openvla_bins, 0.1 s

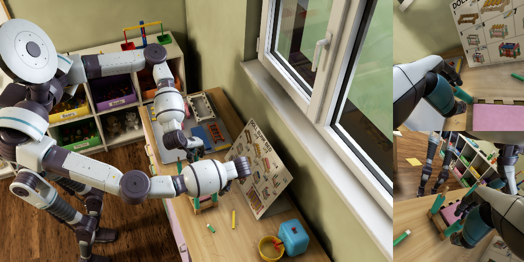R 85 277 1722, 4 70 71, -81 -40 44, 45, tips 21 25 153, 34 90 154, 9 91 155. L -4 138 1874, 4 70 72, -63 57 -52, 43, tips 21 -26 153, 33 -90 155, 9 -90 154. Base. Camera 1564, -5 -70 -71

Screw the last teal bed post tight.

128 128 128 128 128 128 97 128 128 128 128 128 128 128 128 128 128 128 128 128 128 128 93 128 128 128 128 128 128 128 128 128 128 128 128
